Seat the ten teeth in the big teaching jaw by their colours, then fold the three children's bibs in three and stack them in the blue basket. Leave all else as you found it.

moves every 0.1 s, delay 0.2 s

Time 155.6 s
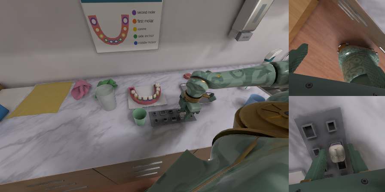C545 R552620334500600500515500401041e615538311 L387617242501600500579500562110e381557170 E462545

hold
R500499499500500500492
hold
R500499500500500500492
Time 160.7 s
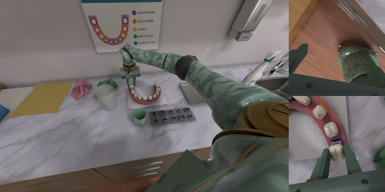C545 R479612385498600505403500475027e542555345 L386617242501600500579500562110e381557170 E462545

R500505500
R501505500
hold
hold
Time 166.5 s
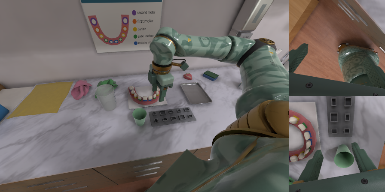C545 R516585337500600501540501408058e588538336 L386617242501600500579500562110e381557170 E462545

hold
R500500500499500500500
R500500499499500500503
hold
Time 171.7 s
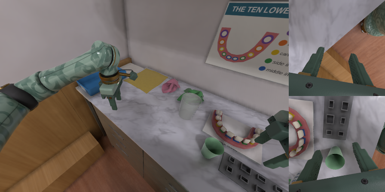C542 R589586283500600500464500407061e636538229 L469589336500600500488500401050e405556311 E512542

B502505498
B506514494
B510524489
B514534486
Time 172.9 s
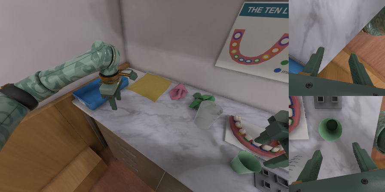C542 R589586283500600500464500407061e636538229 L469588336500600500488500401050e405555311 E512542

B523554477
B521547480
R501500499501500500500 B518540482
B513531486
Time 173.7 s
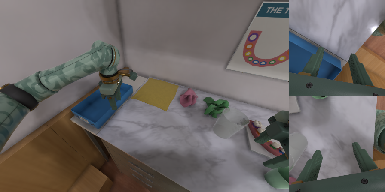C542 R589586283500600500464500407061e637538229 L469589336500600500488500401050e406555311 E512542

hold
hold
hold
hold
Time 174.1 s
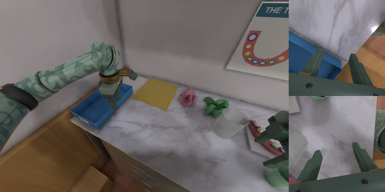C542 R589586283500600500464500407061e636538229 L469588336500600500488500401050e405555311 E512542

hold
R500502500 L500502500e498497501
R500508500e501512502 L500508500e495493502
R500516500e502523504 L500516500e493495504
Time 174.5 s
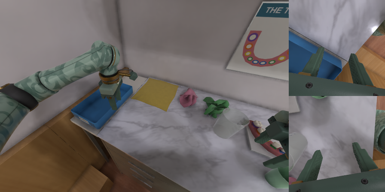C542 R589586283500600500464500407061e636538229 L469588336500600500488500401050e405555311 E512542

R500523500499500500500e502529505 L500523501499500500500e493501505
R500528501e502530504 L500528501e494507505
R500523501e502526503 L500523500e496509505
R500520499e502524502 L500520499e496512505
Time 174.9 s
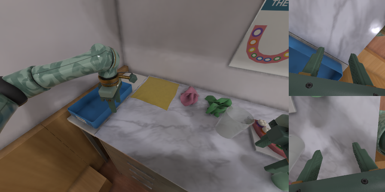C542 R588588280500600499464499407061e636542227 L469591332500600499488499401050e401547309 E512542

R500518499e502523502 L500518499e497512505
R500517500e502521502 L500517499e497511505
R500516500e502520502 L499516500e497511505
R499516499e502521502 L499516499e497511506
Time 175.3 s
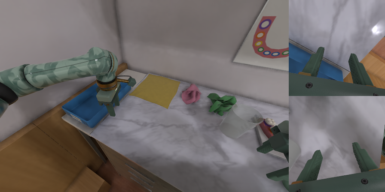C542 R587588276500600499464499407061e636544224 L468591328500600499488499401050e399544307 E512542

R499516499e502522503 L500515499e497511506
R500512499e502521503 L500511499501500500500e498508506
R500505499501500500500e502514501 Le498501503
hold
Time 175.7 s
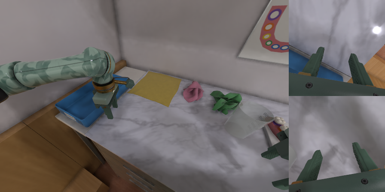C542 R586586272500600500464500407061e636544221 L467589324500600500488500401050e397540305 E512542

L500498499
L500500499
hold
E498499
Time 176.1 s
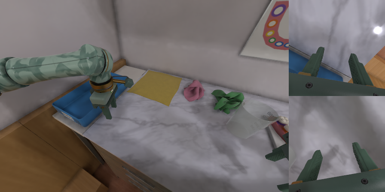C542 R586585271500600501464501407061e636544220 L467587323500600500488500401050e397538305 E512542

R500500499 E487492
E469482
E457474
E463478
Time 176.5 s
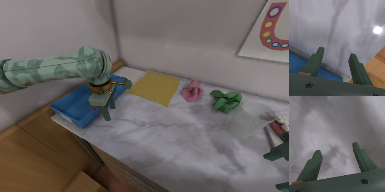C540 R584586274500600500469500405061e637544226 L462588321500600500492500400050e394539300 E509540

hold
hold
hold
hold
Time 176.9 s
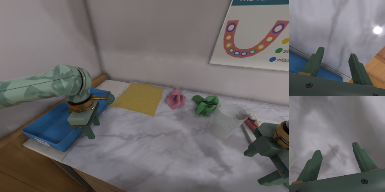C536 R578587284500600500481500402061e636546242 L452589315500600500505500400050e386540286 E502536

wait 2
R491499506500500500497 L500500506500501500500
R482499513500499500494 L501500513500503500497
R473499521 L502500521500504500500
R467499526500498500496 L502500525500504500500
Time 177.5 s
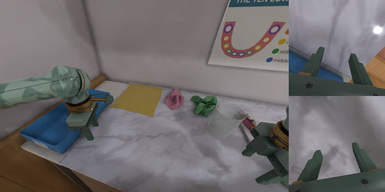C536 R575587286500600500481500402055e634547249 L451589317500600500504500400050e387540286 E502536

R463498527500498500500 L503501527500505500500
R463498528500498500497 L502501527501505500496
R464499528 L502500527501505500500
R465499528501499500497 L503500527501505500500
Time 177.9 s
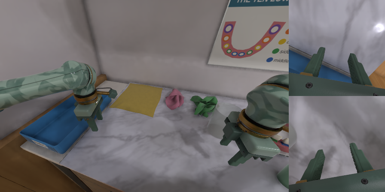C536 R563587295500600500483500401051e627550265 L452590326500600499498499400047e391541289 E502536

R466500530 L503500527501505500500
R467500531 L503500527500505500497
R468501532500501501500 L502500528500505500500
R469502533500502501495 L503500528501505499500
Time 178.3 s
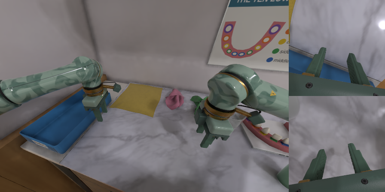C536 R546586310501600500485500401045e609549285 L454590339500600500490500401040e399543295 E502536

R469503535501503501500 L503500528501505499500
R470503536501503500500 L503500528501505500496
R472503536501504500500 L503500528501505500500
R473503536501504501496 L503500527501505500500
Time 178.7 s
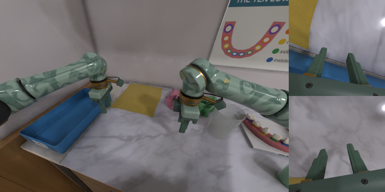C536 R533588324501600499482499402040e594548294 L455590352500600499482499402036e407545300 E502536

R473504536501504501500 L503500527501505500500
R472504536501504501497 L503500527501505500496
R472504536501504501500 L502505526501504500500
R473506536501504500500 L502510524501504500500
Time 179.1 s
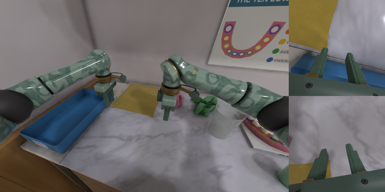C536 R521589339501600499476499403033e577547300 L456591363500600499475499403032e419545304 E502536

R478515530501503500500 L502518516
R483524523501503501500 L501523508501502501500
R491528513 L500521502
R497525505 L500515500501500500500
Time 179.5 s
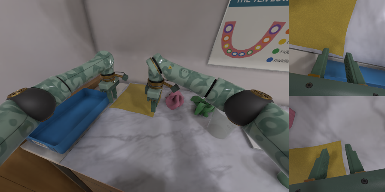C536 R510594353501600499471499404033e559547302 L457597372501600499470499405032e429548306 E502536

R501515501 L501508500
R501505499501500500500
L500499499
hold
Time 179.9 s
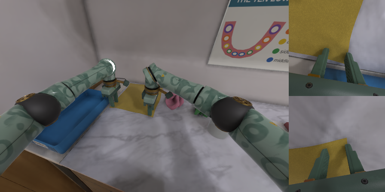C536 R509603355500600499470499405033e557551301 L457603372500600500470500405032e429550305 E502536

hold
hold
hold
hold
L500499499
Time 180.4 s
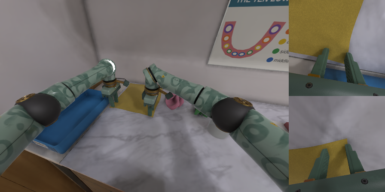C536 R509603355500600500470500405033e557551302 L457603372500600500470500405032e429550305 E502536

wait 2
R501502501 L500501499
R501504502 L500503499
R500505501 L500505499
R500505500 L500505499
hold
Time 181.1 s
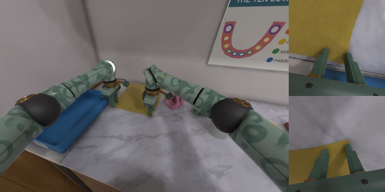C536 R509604356500600500470500405033e557551301 L457604372500600500470500405032e429551305 E502536

R500502499500500500497 L500500500
R500502500500500500496
hold
R500502500500500500503
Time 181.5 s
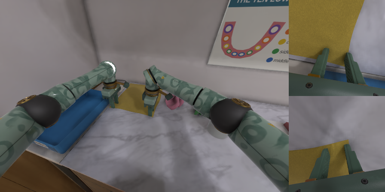C536 R509605356500600500470500405029e557552302 L457605372500600500470500405032e429552305 E502536

hold
hold
R500502499500500500494 L500500500500500500494
hold
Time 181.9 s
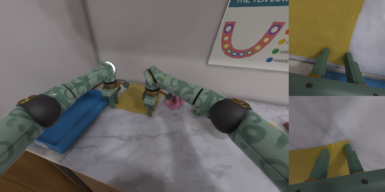C536 R509604356500600500470500405032e556552302 L457605372500600500470500405032e429552305 E502536

hold
hold
R501502500500500500495 L500500500500500500495
hold
hold
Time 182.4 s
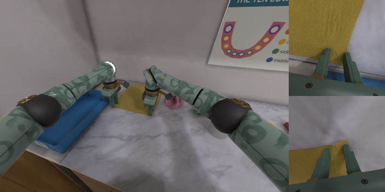C536 R509604356500600500470500405021e557552302 L457605372500600500470500405021e429552305 E502536

R500502500500500500495 L500500499500500500495
hold
hold
hold
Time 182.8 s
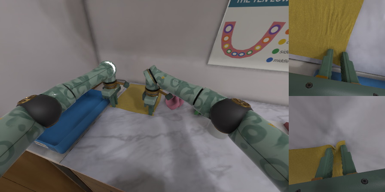C536 R509604356500600500470500405017e557552302 L457605372500600500470500405016e429552305 E502536

R500502499500500500494 L500500500500500500495
hold
hold
hold
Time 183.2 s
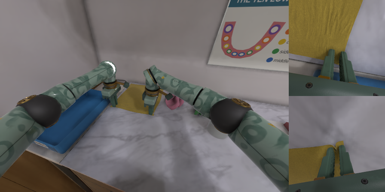C536 R509604356500600500470500405011e557552302 L457605372500600500470500405011e429552305 E502536

R501502499500501499497 L500500500500500500497
R501502499500501499504 L500500500500500500497
R500502500500500500504 L500500500500500500497
hold
R500502499500500500504
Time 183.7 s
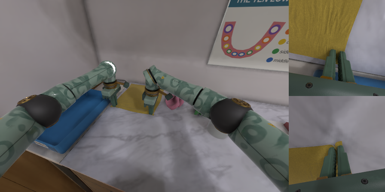C536 R509604356500600500470500405002e557552302 L457605372500600500470500405000e429552305 E502536

hold
hold
hold
hold
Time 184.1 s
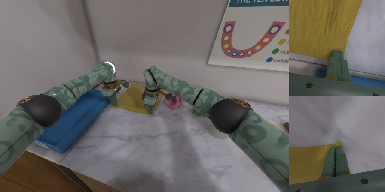C536 R509604356500600500470500405002e557552302 L457605372500600500470500405000e429552305 E502536

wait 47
L500495500
L500491501501500500540
L501491502
L502495503500500500500
L503498504
L503500504
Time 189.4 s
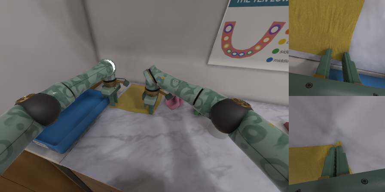C536 R509604356500600500470500405002e557552302 L457602373500600500470501405040e430550306 E502536

L502503503
L501505501
L500507500
L500507500
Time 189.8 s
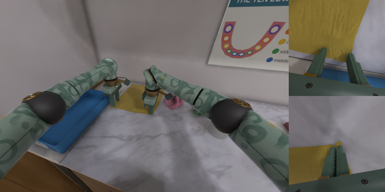C536 R509604356500600500470500405002e557552302 L458603374500600500470500405040e434550306 E502536

hold
hold
hold
hold
